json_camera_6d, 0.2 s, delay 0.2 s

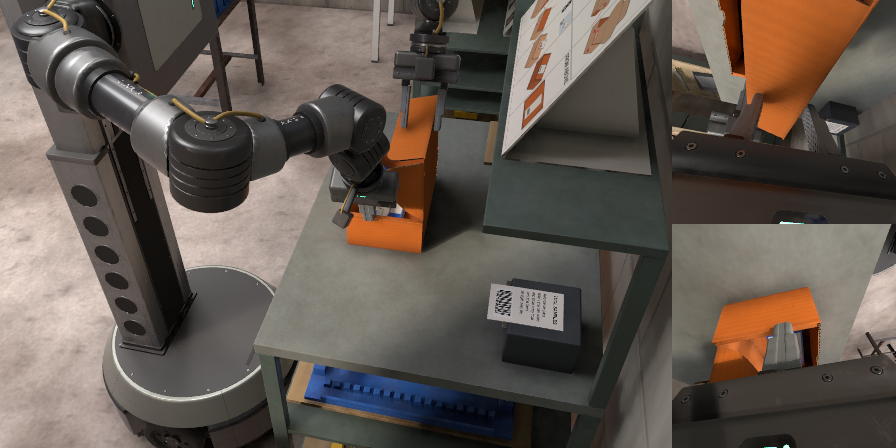R 60 -19 1222, 12 45 88, -98 -11 19, 0. L 152 -182 1212, -7 96 26, 97 12 -19, 48. Base. Camera 1725, -4 -74 -67
{"right": {"position": [0.060, -0.019, 1.222], "rotation": [-0.182, 0.886, -0.427, -0.976, -0.110, 0.186], "gripper": 0.000}, "left": {"position": [0.152, -0.182, 1.212], "rotation": [0.212, -0.244, 0.946, 0.975, 0.123, -0.186], "gripper": 0.048}, "base": [0.000, 0.000, 0.000]}

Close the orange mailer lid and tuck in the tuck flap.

{"right": {"position": [0.061, -0.011, 1.229], "rotation": [-0.186, 0.884, -0.428, -0.976, -0.115, 0.187], "gripper": 0.000}, "left": {"position": [0.153, -0.181, 1.213], "rotation": [0.213, -0.246, 0.945, 0.975, 0.120, -0.188], "gripper": 0.048}, "base": [0.000, 0.000, 0.000]}
